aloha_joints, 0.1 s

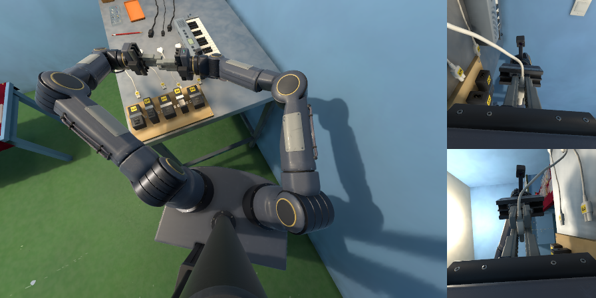R joints -17 81 40 53 47 42 -22, 500 356 136, -16 99 0, 0 0 -100, 11. L joints 54 52 30 56 42 102 -23, 523 369 136, 16 -99 0, 0 0 100, 11. Torso joints 384. Camera 28 13 571, 35 7 -93, 19 -98 0
[0.940, 0.912, 0.523, 0.983, 0.734, 1.787, -0.395, 0.10, -0.304, 1.422, 0.697, 0.931, 0.813, 0.737, -0.377, 0.10, 0.384]

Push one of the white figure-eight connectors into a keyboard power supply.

[0.940, 0.912, 0.523, 0.982, 0.733, 1.788, -0.396, 0.00, -0.304, 1.422, 0.696, 0.930, 0.812, 0.737, -0.376, 0.22, 0.384]
